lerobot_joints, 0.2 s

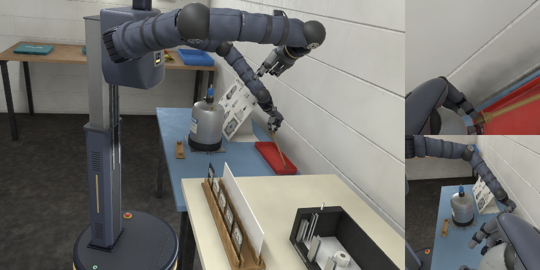R joints 114 34 -117 62 -18 97 131, 506 -178 1263, -58 2 -82, 5 100 0, 16, tips 15 25 124, 16 68 126, 6 44 74, -10 40 66, -21 39 60. L joints 76 40 -116 68 45 -50 89, 638 374 858, -6 11 -99, -87 -50 0, 1, tips 16 -35 125, 16 -57 126, 7 -45 63, -10 -43 56, -22 -42 51. Torso joints 809. Base. Camera 495 -1212 1502, -12 90 -42, 98 18 10
{"right_j1.pos": 114.0, "right_j2.pos": 33.9, "right_j3.pos": -117.2, "right_j4.pos": 62.3, "right_j5.pos": -18.1, "right_j6.pos": 97.3, "right_j7.pos": 130.5, "right_grip.pos": 17, "right_thumb_x.pos": 15.1, "right_thumb_y.pos": 25.2, "right_thumb_z.pos": 124.0, "right_index_x.pos": 15.6, "right_index_y.pos": 68.2, "right_index_z.pos": 125.6, "right_middle_x.pos": 6.1, "right_middle_y.pos": 43.9, "right_middle_z.pos": 74.2, "right_ring_x.pos": -9.6, "right_ring_y.pos": 40.3, "right_ring_z.pos": 65.9, "right_little_x.pos": -21.4, "right_little_y.pos": 39.0, "right_little_z.pos": 59.8, "left_j1.pos": 76.1, "left_j2.pos": 39.7, "left_j3.pos": -116.2, "left_j4.pos": 68.1, "left_j5.pos": 44.5, "left_j6.pos": -49.8, "left_j7.pos": 88.7, "left_grip.pos": 1, "left_thumb_x.pos": 15.6, "left_thumb_y.pos": -35.4, "left_thumb_z.pos": 124.5, "left_index_x.pos": 15.9, "left_index_y.pos": -56.9, "left_index_z.pos": 125.6, "left_middle_x.pos": 6.8, "left_middle_y.pos": -45.0, "left_middle_z.pos": 62.6, "left_ring_x.pos": -10.0, "left_ring_y.pos": -42.8, "left_ring_z.pos": 56.1, "left_little_x.pos": -22.1, "left_little_y.pos": -42.2, "left_little_z.pos": 50.7, "t1.pos": 809.2, "forward.pos": 0.0, "left.pos": 0.0, "turn_left.pos": 0.0}

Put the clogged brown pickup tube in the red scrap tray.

{"right_j1.pos": 114.0, "right_j2.pos": 33.9, "right_j3.pos": -117.3, "right_j4.pos": 62.3, "right_j5.pos": -18.1, "right_j6.pos": 97.3, "right_j7.pos": 130.5, "right_grip.pos": 16, "right_thumb_x.pos": 15.2, "right_thumb_y.pos": 25.1, "right_thumb_z.pos": 124.0, "right_index_x.pos": 15.7, "right_index_y.pos": 67.1, "right_index_z.pos": 125.5, "right_middle_x.pos": 6.0, "right_middle_y.pos": 44.0, "right_middle_z.pos": 74.4, "right_ring_x.pos": -9.6, "right_ring_y.pos": 40.2, "right_ring_z.pos": 66.0, "right_little_x.pos": -21.2, "right_little_y.pos": 39.0, "right_little_z.pos": 59.1, "left_j1.pos": 71.8, "left_j2.pos": 41.2, "left_j3.pos": -115.3, "left_j4.pos": 65.6, "left_j5.pos": 41.6, "left_j6.pos": -43.3, "left_j7.pos": 91.3, "left_grip.pos": 0, "left_thumb_x.pos": 17.9, "left_thumb_y.pos": -49.8, "left_thumb_z.pos": 120.0, "left_index_x.pos": 18.1, "left_index_y.pos": -42.2, "left_index_z.pos": 119.6, "left_middle_x.pos": 6.7, "left_middle_y.pos": -45.1, "left_middle_z.pos": 63.3, "left_ring_x.pos": -10.1, "left_ring_y.pos": -43.0, "left_ring_z.pos": 56.1, "left_little_x.pos": -21.7, "left_little_y.pos": -42.2, "left_little_z.pos": 50.6, "t1.pos": 809.4, "forward.pos": 0.0, "left.pos": 0.0, "turn_left.pos": 0.0}
